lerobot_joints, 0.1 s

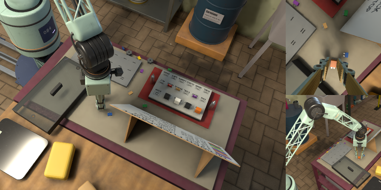R joints 26 37 100 -1 45 121, 723 -347 902, -2 0 -100, 56 -83 -1, 29. Torso joints 26. Base. Camera 1022 -716 1800, -16 47 -87, 89 44 8
{"j1.pos": 26.3, "j2.pos": 36.5, "j3.pos": 99.8, "j4.pos": -1.1, "j5.pos": 44.5, "j6.pos": 120.5, "grip.pos": 16, "t1.pos": 26.2, "forward.pos": 0.0, "left.pos": 0.0, "turn_left.pos": 0.0}

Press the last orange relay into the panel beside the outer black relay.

{"j1.pos": 22.9, "j2.pos": 38.3, "j3.pos": 94.1, "j4.pos": -9.4, "j5.pos": 54.8, "j6.pos": 128.1, "grip.pos": 16, "t1.pos": 26.2, "forward.pos": 0.1, "left.pos": 0.0, "turn_left.pos": 0.0}
